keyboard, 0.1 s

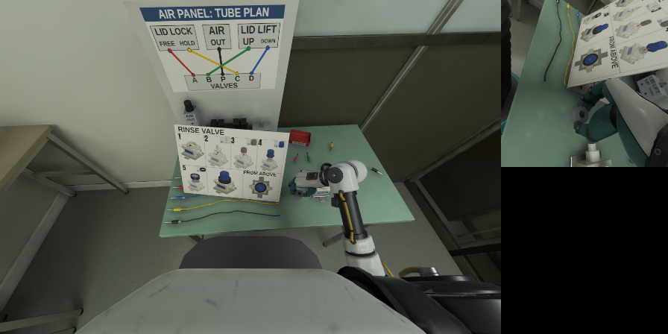R 199 623 294, 0 100 -1, -93 0 37, 24, tips 15 26 124, 24 65 125, 6 65 125, -10 42 56, -22 42 51. Base. Camera 1533, 0 83 56, 100 0 0

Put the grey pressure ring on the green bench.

> f9 x15
